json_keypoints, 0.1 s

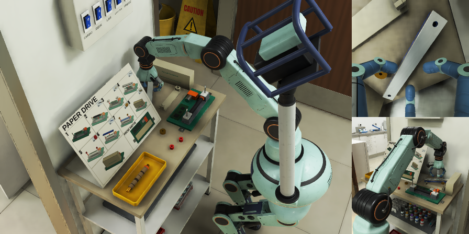R 586 -104 30, 0 0 -100, 94 33 0, 47, tips 0 -32 132, 28 16 132, -27 16 132. Base. Camera -7 1120 1272, 24 -65 -72, -94 -34 0
{"arm": {"points": [585.5, -103.9, 150.0, 554.0, -114.8, 29.8, 617.7, -92.5, 30.1], "thumb": [0.0, -31.9, 132.1], "index": [27.6, 15.7, 132.4], "middle": [-27.5, 15.5, 132.5]}, "base": [0.0, 0.0, 0.000]}

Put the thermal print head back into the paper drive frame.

{"arm": {"points": [585.5, -104.0, 135.1, 554.3, -114.8, 14.9, 617.9, -92.5, 15.2], "thumb": [0.0, -32.0, 132.1], "index": [28.0, 15.4, 132.3], "middle": [-27.9, 15.2, 132.4]}}
